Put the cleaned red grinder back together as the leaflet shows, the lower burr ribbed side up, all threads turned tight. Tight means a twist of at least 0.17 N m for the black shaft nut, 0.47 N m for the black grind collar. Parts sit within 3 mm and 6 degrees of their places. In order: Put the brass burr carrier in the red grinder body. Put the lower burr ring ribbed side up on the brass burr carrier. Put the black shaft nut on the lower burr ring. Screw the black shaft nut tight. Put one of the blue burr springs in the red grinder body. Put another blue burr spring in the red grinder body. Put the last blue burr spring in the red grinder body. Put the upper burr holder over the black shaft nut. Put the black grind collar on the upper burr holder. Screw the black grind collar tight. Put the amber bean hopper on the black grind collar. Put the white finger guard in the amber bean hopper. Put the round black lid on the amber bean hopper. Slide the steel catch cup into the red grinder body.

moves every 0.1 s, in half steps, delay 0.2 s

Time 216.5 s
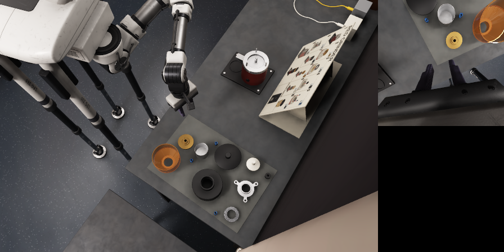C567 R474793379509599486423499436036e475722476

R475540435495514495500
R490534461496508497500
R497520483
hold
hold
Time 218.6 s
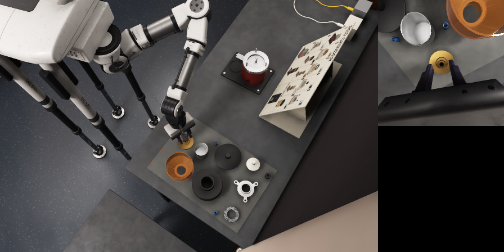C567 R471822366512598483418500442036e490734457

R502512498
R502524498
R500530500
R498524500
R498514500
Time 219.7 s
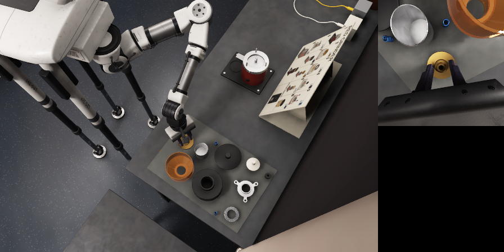C567 R471827366512598483419500441036e491739456

hold
hold
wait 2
R505480505500498500500
R512458513500496500500e485464523
R536448534500486500500e469454549
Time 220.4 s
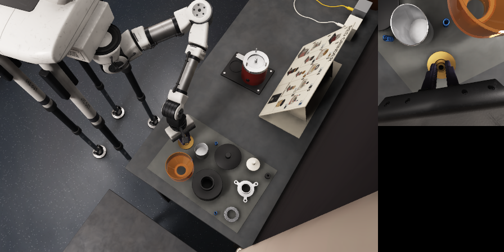C567 R471827366512598483419500442020e491738456

R559448557502476502500e455456570
R573450572502470502500e444462582
R574452575502470502500e442468582
R576454575502470500500e442472572
R578452576502470500500e442472561
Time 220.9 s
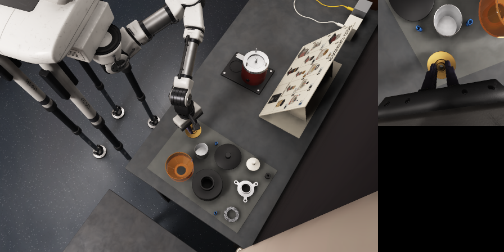C567 R486813381514598487432499426020e479727474

R576452575502470500500e449498559
R576452577502470500500e456518556
R576452577500468500500e458510546
R576452575500468500500e460492533
R576452575500470498500e467484520
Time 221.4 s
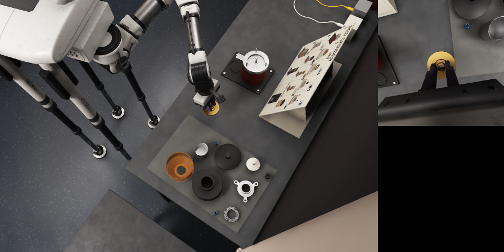C567 R503802399516598491452500412020e466727489

R576452575502470498500e472484517
R576452577500470498500e477484512
R576452575500470498500e482484507
R576450575500470498500e492502507
R576452575500468498500e500520508
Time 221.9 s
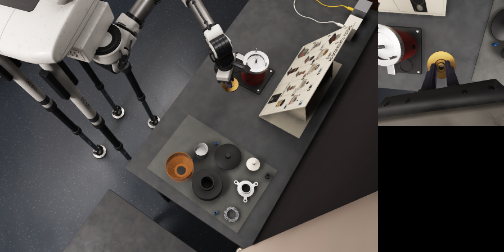C567 R523790419518598496478500402020e459723493

R576456577501468496500e504512503
R576464575501470496500e507500495
R568494567501474496500e509504494
R556530557500478498500e513518497
R534550534500486498500e510524500
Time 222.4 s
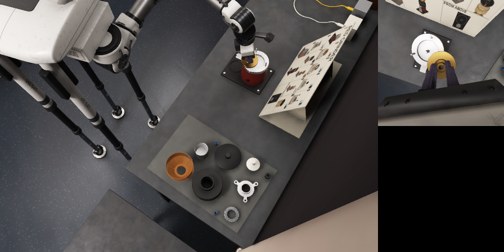C567 R542779439520598501506500400020e460725493

R514546513e505522503
R502528500e502512502
hold
hold
hold
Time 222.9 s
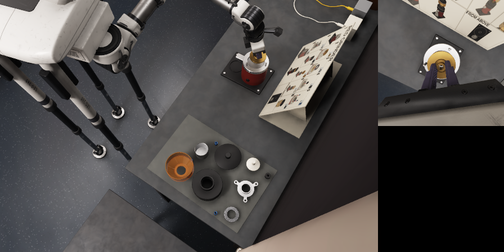C567 R548789445521598503514500401020e462730493

R496508501
R491518504
R493528505
R498530502
R500530498
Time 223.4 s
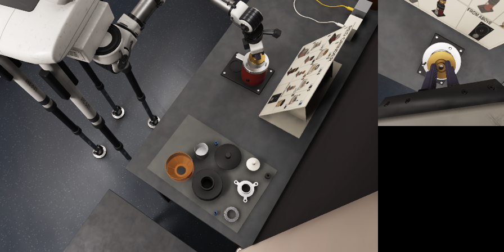C567 R547792446521598503514500401020e461731495

R500528498
R498522500
R500516500
hold
hold
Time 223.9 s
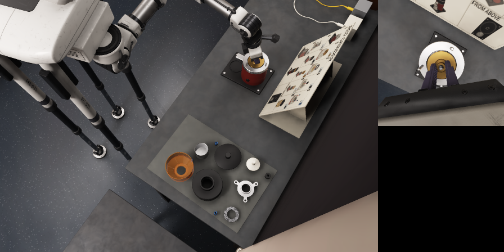C567 R547799446521598503514500401020e462735495

hold
R498502500500498500511
hold
R500502500500500500500
hold
R500500500
hold
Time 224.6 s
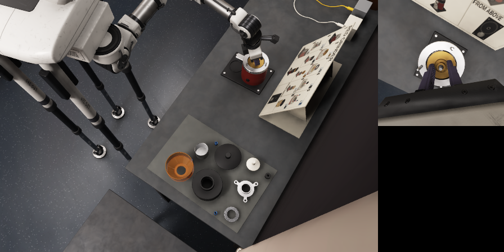C567 R547799446521598503514500401031e462736495

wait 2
R500478500e498484498
R498454498e497470495
R496430481500504500500e500464490
R491426457498508500540e505464485
R487454426498514500540e517474477
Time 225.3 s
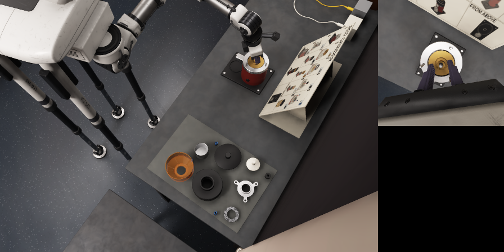C567 R547791444521598503513500401031e461731494

R481492404498518500540e528494473
R478518391498522500540e537508469
R476526389498522500538e540510467
R476528389496522499500e543512462
R476528391496520499500e541514462
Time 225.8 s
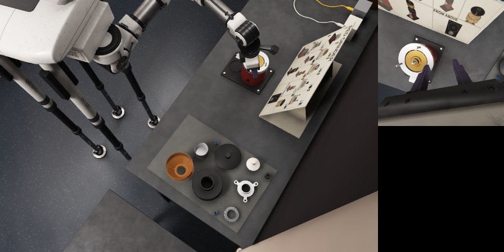C567 R542789417522598497495498400072e469729487

R478528391496522497500e542514456
R478528391498522498500e543514452
R476528391498522498500e544514444
R476526389496520497500e543514442
R478526391496520497500e542516437
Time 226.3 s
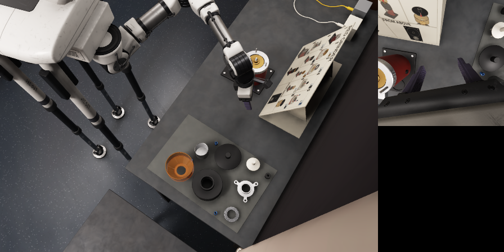C567 R537795391522597492478497403074e480732474

R478526391496520497500e541518433
R478528391497522495500e537518430
R476526391497522495500e534516423
R476528391499520496500
R478526391499520496500
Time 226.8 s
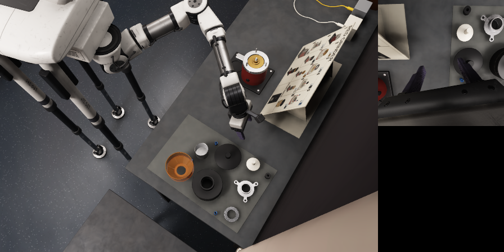C567 R531802363523596485460495409074e490736456

R478526391497520495500e525524417
R478526391497520495500e519520418
R476528391497522493500e514518413
R476528391497522493500e509520408
R478526391497520493500e505520409
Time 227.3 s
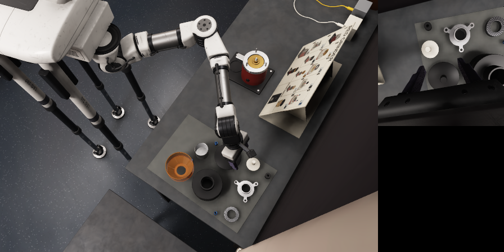C567 R525810331524595479442497419074e497742434

R478526391497520495500e500526410
R478526391497520493500e495524407
R478526391497520493500e489524408
R477524395497520493500e484524411
R479524404497518493500e481524416
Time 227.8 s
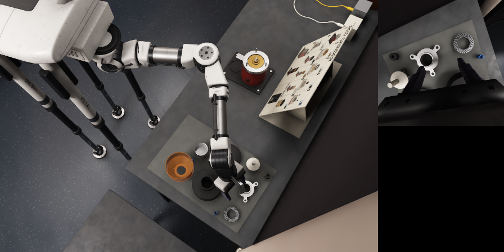C567 R520817306524593474429498429074e496748409

R486526430497512493500e484520439
R492528460499508496500
R499518484
hold
hold
